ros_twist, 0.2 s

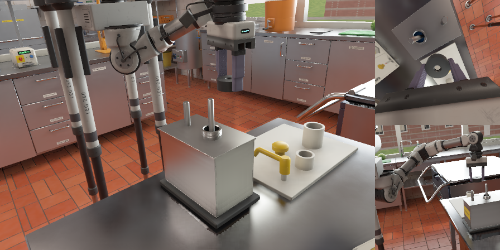R 748 15 1169, -1 0 -100, -98 20 1, 53. Camera 1186 -376 1330, -77 49 -40, 56 83 -7

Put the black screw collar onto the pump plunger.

twist: {linear: {x: 0.060, y: -0.173, z: 0.103}, angular: {x: 0.00, y: 0.02, z: 0.66}}
gripper: {position: 0.043}
